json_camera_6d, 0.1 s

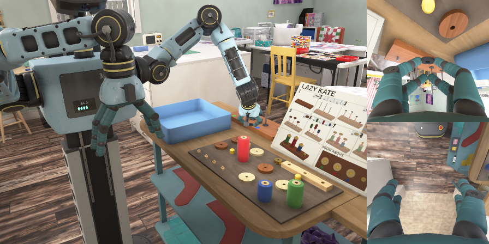R -116 33 613, 5 93 37, 85 -23 48, 112, tips 19 -66 131, 19 66 131, -19 66 131, -19 -66 131. L 296 -7 1278, 27 47 84, -93 -9 35, 21, tips 18 18 130, 19 -19 131, -19 -8 127, -19 8 127. Base. Camera 1408, -5 -93 -37
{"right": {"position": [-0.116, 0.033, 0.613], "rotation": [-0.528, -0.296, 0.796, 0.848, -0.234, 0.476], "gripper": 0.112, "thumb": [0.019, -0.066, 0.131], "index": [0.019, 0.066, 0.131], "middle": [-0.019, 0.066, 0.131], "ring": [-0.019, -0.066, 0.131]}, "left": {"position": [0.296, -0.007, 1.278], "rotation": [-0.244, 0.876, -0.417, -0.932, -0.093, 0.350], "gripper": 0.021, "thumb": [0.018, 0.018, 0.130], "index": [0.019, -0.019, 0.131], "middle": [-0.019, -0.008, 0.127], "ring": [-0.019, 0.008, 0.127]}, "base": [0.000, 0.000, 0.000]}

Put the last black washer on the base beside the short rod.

{"right": {"position": [-0.116, 0.033, 0.614], "rotation": [-0.528, -0.295, 0.796, 0.848, -0.234, 0.475], "gripper": 0.112, "thumb": [0.019, -0.066, 0.131], "index": [0.019, 0.066, 0.131], "middle": [-0.019, 0.066, 0.131], "ring": [-0.019, -0.066, 0.131]}, "left": {"position": [0.332, -0.009, 1.290], "rotation": [-0.393, 0.853, -0.343, -0.833, -0.171, 0.527], "gripper": 0.006, "thumb": [0.018, 0.011, 0.128], "index": [0.019, -0.006, 0.127], "middle": [-0.019, -0.007, 0.127], "ring": [-0.019, 0.007, 0.127]}, "base": [0.000, 0.000, 0.000]}
